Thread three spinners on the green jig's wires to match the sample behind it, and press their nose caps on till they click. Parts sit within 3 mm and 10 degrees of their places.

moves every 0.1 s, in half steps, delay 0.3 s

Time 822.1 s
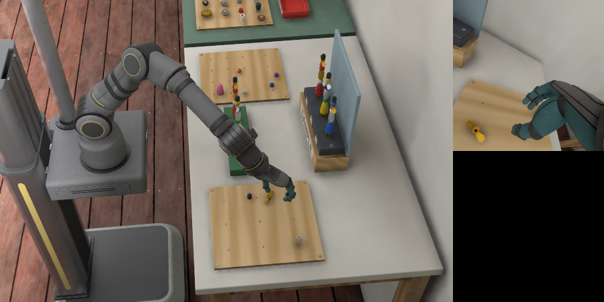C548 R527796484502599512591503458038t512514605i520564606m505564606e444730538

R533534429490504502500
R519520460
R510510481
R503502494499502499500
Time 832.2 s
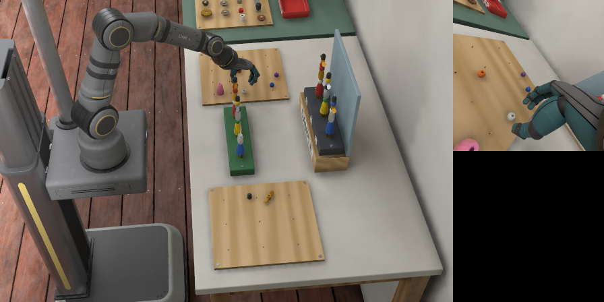C548 R507807604500600500595500532036t513515605i520564605m505564605e424721560

hold
hold
hold
R500498497
R501498496
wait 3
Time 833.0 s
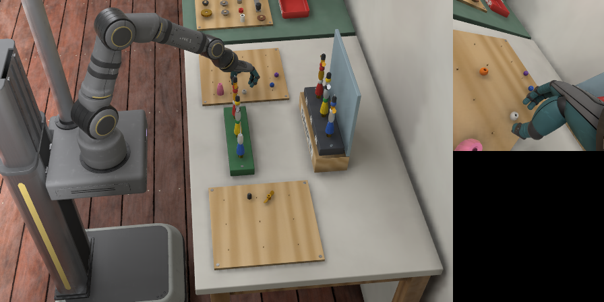C548 R507810604500600499594500533036t513515605i520564605m505564605e425722561

R501512501t500503500i500497500m500497500
R503526506503500500500t500506500i500495500m500495500
R503536506i500495500m500495500
R501536501t500505500i500495500m500495500
R500524500500500500500t500504500i500495500m500495500
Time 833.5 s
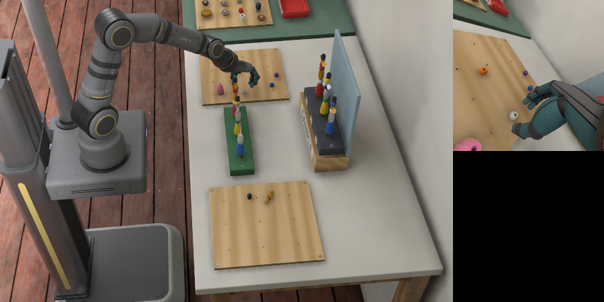C548 R508810604500600499594500533035t513515605i520563605m505563605e425722561

Rt500504500i500495500m500495500
Rt500504500i500495500m500495500
Rt500505500i500495500m500494500
Rt500505500i500494500m500494500
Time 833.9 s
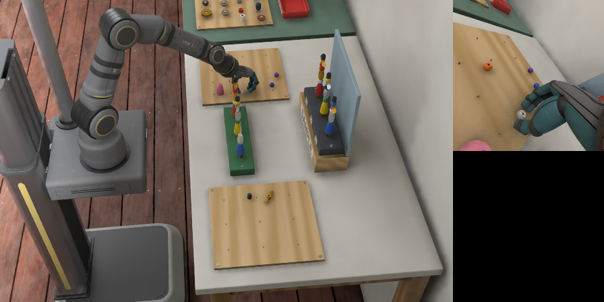C548 R508816605500600500594500533023t513522605i520557605m505557605e428724563

Rt500505500i500494500m500494500
Rt499500500i500494500m500499500
Rt500503499i500498499m500498499
Rt500505498
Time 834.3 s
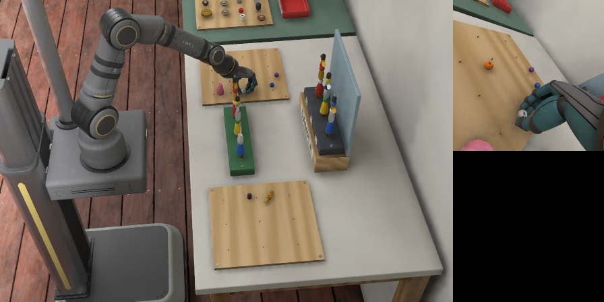C548 R508816605500600500594500533012t513526605i520551606m505551606e428724564

Rm500498499
hold
hold
R500482497
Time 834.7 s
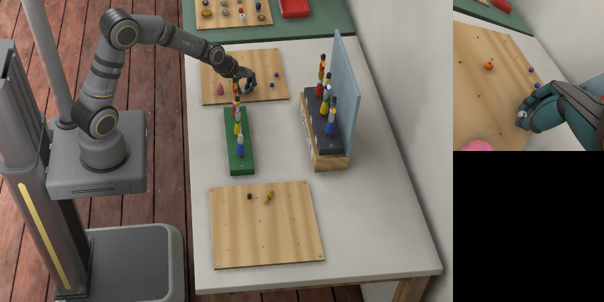C548 R508816605500600500594500533010t513526605i520548605m505549606e428724563

R501458496500502500500
R501420487500504500500
R500392477500508500500
R498372462500510500500
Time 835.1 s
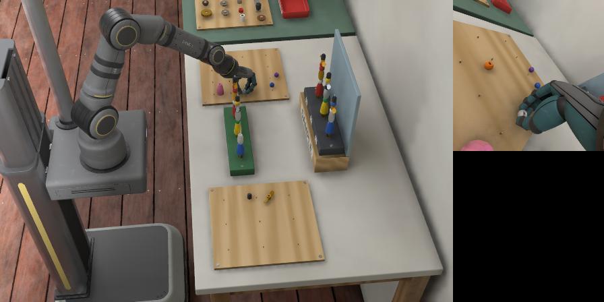C548 R508816605500600500594500533009t513527604i520549605m506549606e427724563

R497366452500510500500
R498368442500510500500
R495372434500510500500
R496382418500512500500
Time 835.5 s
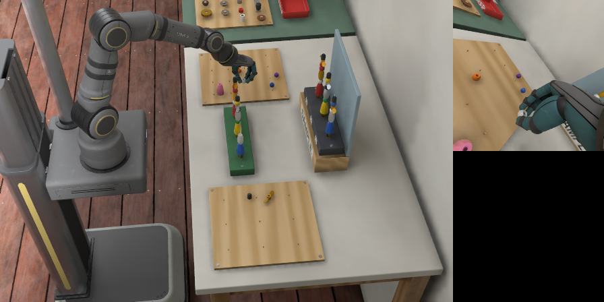C548 R508800602500600500595500530009t513527604i520549605m506549606e421720557

R495396402499512501500t501504500
R493418387499510501500
R493438376499510501500
R493462364500510500500
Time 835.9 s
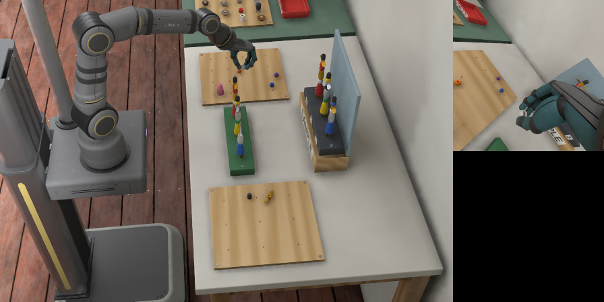C548 R507781593500600500597499525009t513527604i520549605m506549606e413716548

R493480359500510500500
R493494356500510500500e468502464
R493504356500510500500
R493522361500512500500
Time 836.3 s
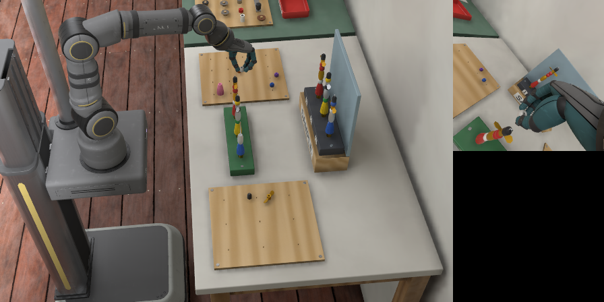C548 R506766571500600500598500518009t513527605i520549605m506549606e406715541

R493540370499512501500
R493546398
R495542428499506501500
R500528460
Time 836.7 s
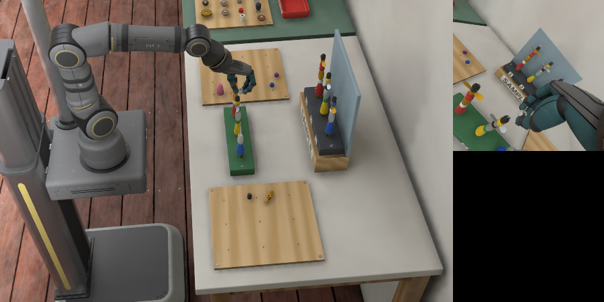C548 R505766550501600501599499513009t513527605i520549605m506549606e401716536

R501514482
hold
hold
hold
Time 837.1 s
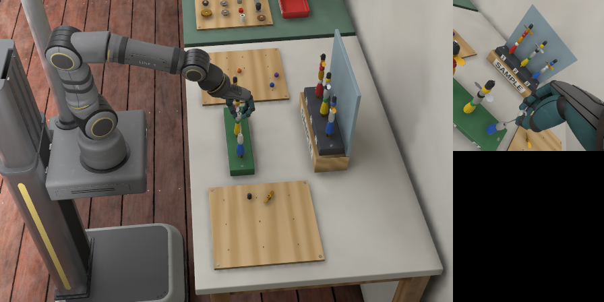C548 R503774533500600500600500508009t513527605i520549605m506549606e400716535

hold
hold
hold
R501502501
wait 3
R501506499
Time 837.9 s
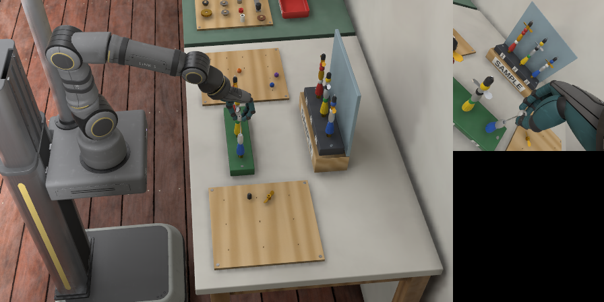C548 R504774533500600500600500507009t513527605i520549605m506549606e401716535

R503512497
R503522497
R501530499
R501546499
R501556499
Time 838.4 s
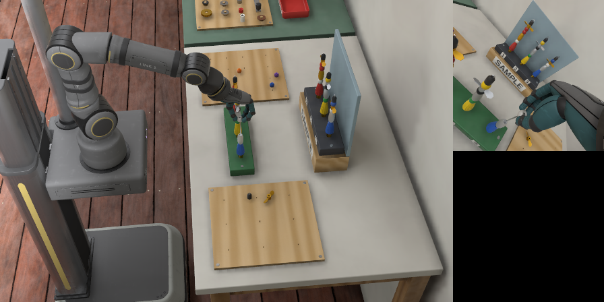C548 R504775533500600500600500507009t513527605i520549605m506549606e401716535

R501556499
R500546500
R500528500
hold
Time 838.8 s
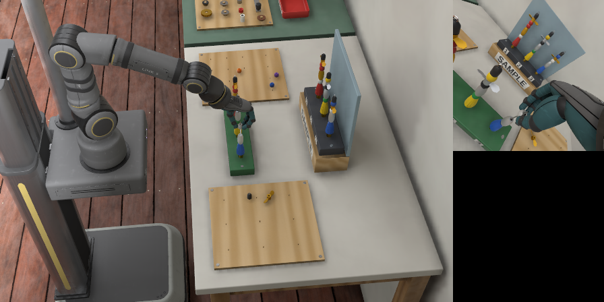C548 R504783532500600500600500507009t513527605i520549605m506549606e403716536

hold
hold
hold
R501502499t500502500i500499500m500499500
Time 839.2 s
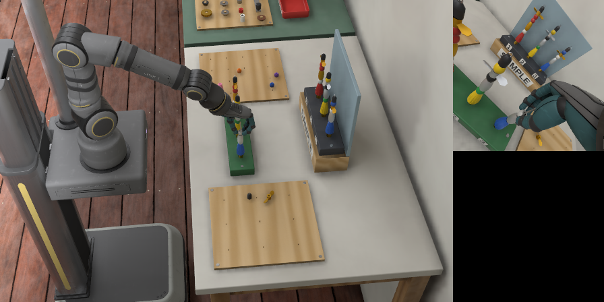C548 R504788532500600500600500507009t513527605i520549605m506549606e404716537

Rt501500500i500499500m500499500
R501504499t500499500i500501500m500501500
Rt500498500i500502500m500502500
R500500500t500498500i500503500m500503500
R501494499t500497500i500503500m500503500
R501480496t500493499i500508499m500508499
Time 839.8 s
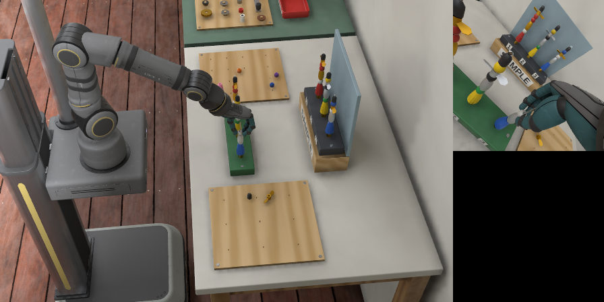C548 R504788532500600500600500507011t514526605i521550606m506550606e405716537

R503468489500502500500t500491499i500510500m500510499
R504464465500510500500
R508472438500520500500t499496500
R515496416500532500500i499502500
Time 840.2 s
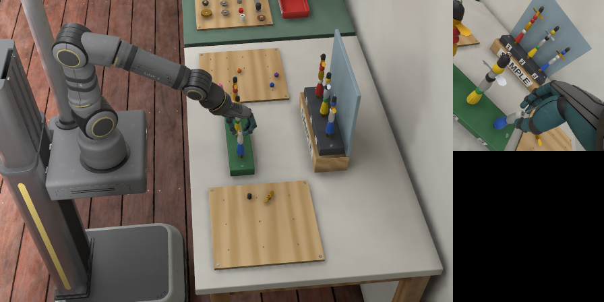C548 R504787532500600500600500507022t513522605i521555605m506556605e404716537

R523520408500540500500
R534544410500544500500
R540558416500546500500
R547570423500546500500
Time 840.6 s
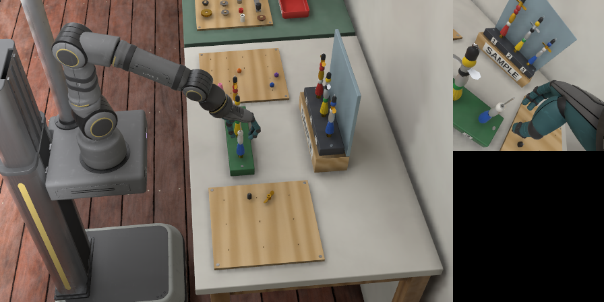C548 R505783522500600500600500495034t513516605i520562605m506562605e405716537

R550578429500546500500
R552584436499546499500
R550586443499544499500e609550534
R542574454499536499500
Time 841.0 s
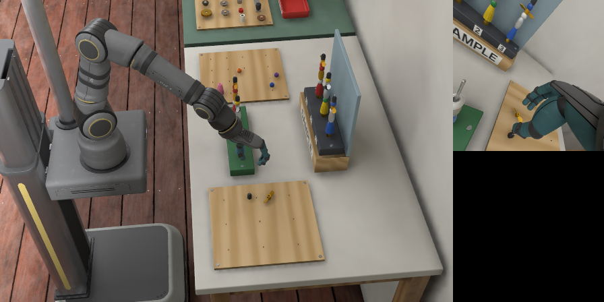C548 R512793508500600501595501469034t513516605i520562605m506562605e418717543

R531558469499528499500
R518534481
hold
R503504497500502500500
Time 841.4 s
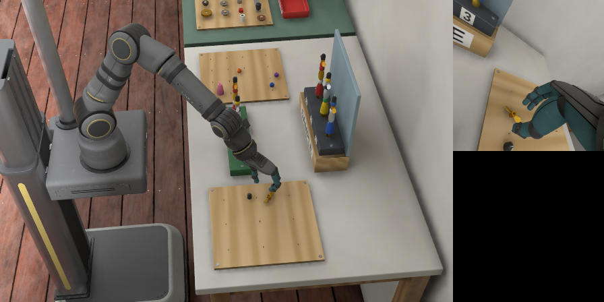C548 R519805500500600501586501449034t513516605i520562605m506562605e436724548

hold
hold
hold
R503514503500498500500t500507500i500495500m500495500
R506526503500494500500
